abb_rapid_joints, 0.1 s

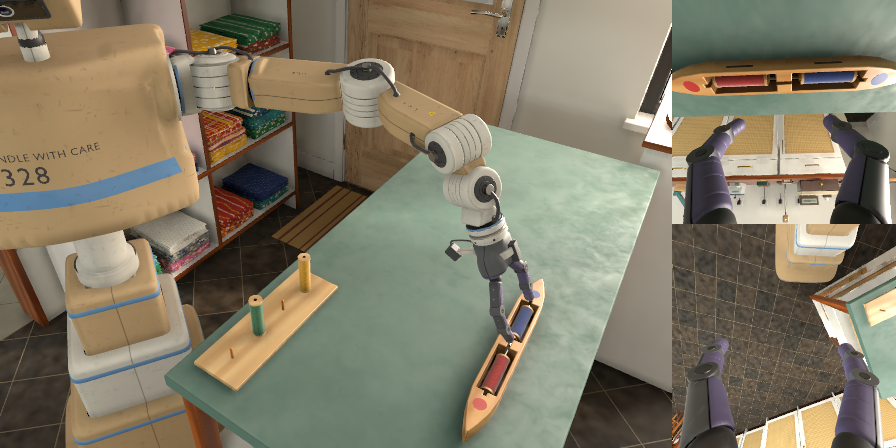R joints 150 11 -124 93 -70 56 74, 372 -171 321, 0 0 -100, 0 100 0, 126, tips 0 -74 146, 0 74 147. L joints 100 54 -108 47 -58 -3 29, 542 638 109, 42 28 -87, -56 83 0, 92, tips 0 55 146, 0 -54 147. Torso joints 478. Base. Camera 977 118 740, -74 32 -60, 39 92 1
T_ROB_R: MoveAbsJ [150.4,11.4,-124.1,92.9,-69.8,56.1,73.7], vmax, fine, tool0;
T_ROB_R: g_MoveTo 126.1;
T_ROB_R: Set_thumb [0.0,-74.4,146.1];
T_ROB_R: Set_index [0.0,73.6,146.7];
T_ROB_L: MoveAbsJ [99.6,53.9,-108.1,47.2,-58.0,-3.0,29.1], vmax, fine, tool0;
T_ROB_L: g_MoveTo 92.3;
T_ROB_L: Set_thumb [0.0,54.7,146.1];
T_ROB_L: Set_index [0.0,-54.1,146.9];
Set_torso [478.5];
Set_base [0.0,0.0,0.0];

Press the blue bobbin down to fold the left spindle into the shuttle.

T_ROB_R: MoveAbsJ [150.3,11.3,-124.1,92.8,-69.8,56.1,73.7], vmax, fine, tool0;
T_ROB_L: MoveAbsJ [103.9,53.0,-108.0,45.6,-62.4,-2.6,27.4], vmax, fine, tool0;
T_ROB_L: g_MoveTo 92.5;
T_ROB_L: Set_thumb [0.0,54.8,146.1];
T_ROB_L: Set_index [0.0,-54.0,146.9];
